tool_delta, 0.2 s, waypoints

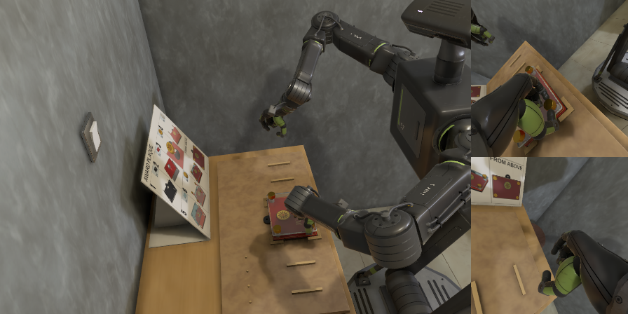R 36 862 1276, -1 100 0, -68 -1 73, 21, tips 17 22 106, 17 72 108, 7 43 74, -10 41 65, -21 39 60. L 110 946 903, 1 100 0, -17 0 -99, 10, tips 17 -30 106, 18 -65 108, 7 -44 74, -10 -40 66, -22 -39 60. Base. Camera 992, -7 59 80, 99 11 0

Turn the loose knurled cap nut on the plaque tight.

R500500500t500500500i500500500m500500499r500500500l500500500 L500499501500500533498t500499498i500505497m500500498r500500498l501499498 B500500500
